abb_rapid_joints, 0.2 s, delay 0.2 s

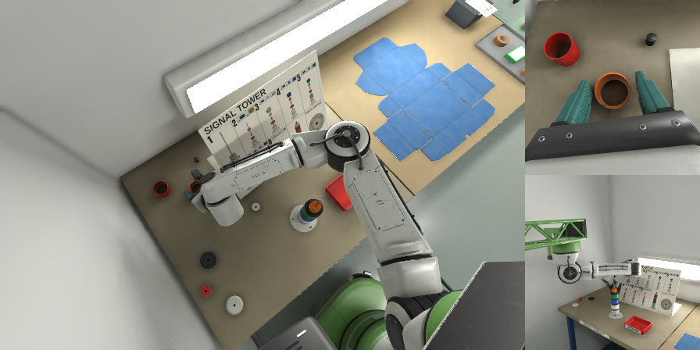R joints 37 83 -106 101 -146 60 79, 919 107 30, 70 6 -71, 9 -100 1, 65. Torso joints 354. Base. Camera 602 138 860, 22 -25 -94, -70 -72 2
MoveAbsJ [36.7,83.0,-105.7,100.8,-145.7,59.9,78.9], vmax, fine, tool0;
g_MoveTo 65.3;
Set_torso [354.0];
Set_base [0.0,0.0,0.0];

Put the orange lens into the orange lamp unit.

MoveAbsJ [36.8,82.8,-105.7,100.8,-146.1,59.7,79.2], vmax, fine, tool0;
g_MoveTo 46.3;
